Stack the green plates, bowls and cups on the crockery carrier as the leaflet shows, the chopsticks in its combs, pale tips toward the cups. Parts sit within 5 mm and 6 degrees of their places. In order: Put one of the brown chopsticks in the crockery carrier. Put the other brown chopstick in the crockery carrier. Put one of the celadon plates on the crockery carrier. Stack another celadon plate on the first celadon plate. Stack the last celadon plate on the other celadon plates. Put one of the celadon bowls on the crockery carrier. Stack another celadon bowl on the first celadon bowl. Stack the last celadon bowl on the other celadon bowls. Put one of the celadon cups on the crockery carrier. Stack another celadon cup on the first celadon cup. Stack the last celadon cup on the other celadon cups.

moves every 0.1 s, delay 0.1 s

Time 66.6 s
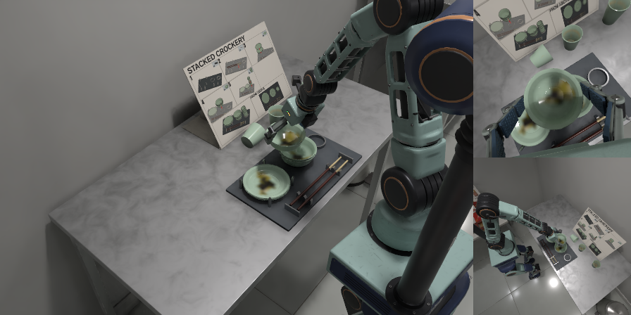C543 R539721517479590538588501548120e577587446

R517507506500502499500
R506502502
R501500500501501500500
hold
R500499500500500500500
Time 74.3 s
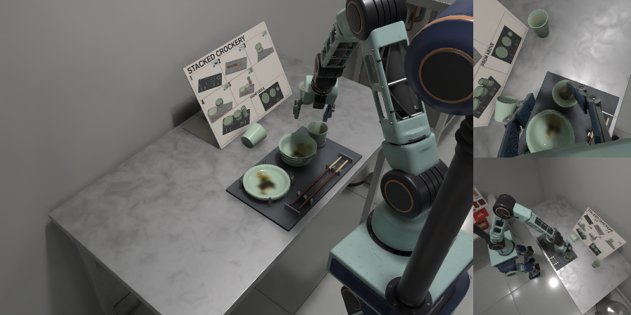C543 R554723543495592538598512485081e562596455

R462498510489509512500
R465499510488508512500
R469501509488507511500
R470502508487506510500
R472503508486506510500
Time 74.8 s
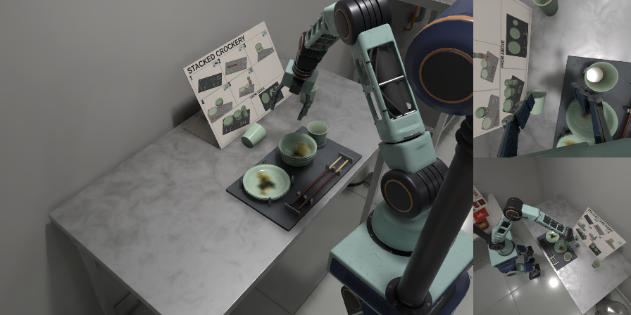C543 R535723548480596518590525466084e560604465

R474504508485506510500
R475506506485505509500
R476507505485504508500
R478508506485505508500
R480510506485505508500
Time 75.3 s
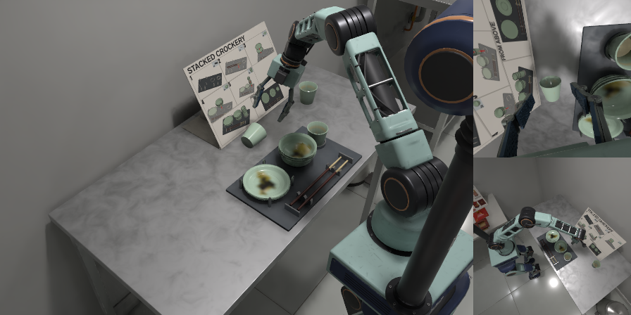C543 R521726552465593493582527449084e559620480

R485511504486504507500
R490511502489503505500
R495507501494502503500
hold
hold
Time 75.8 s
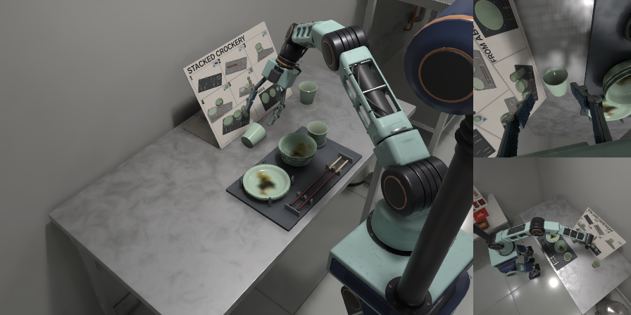C543 R516730553458588479577523441084e561634488

hold
R499513500
R499525499
R500531499
R500528500
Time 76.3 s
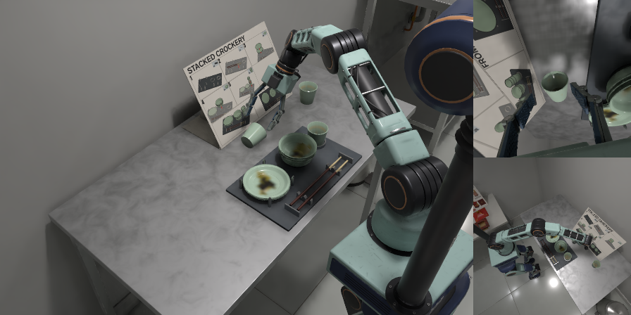C543 R516739553458588479577523441084e561638490

R500523500
R500518500501501500474
R500511500
R500503500
hold
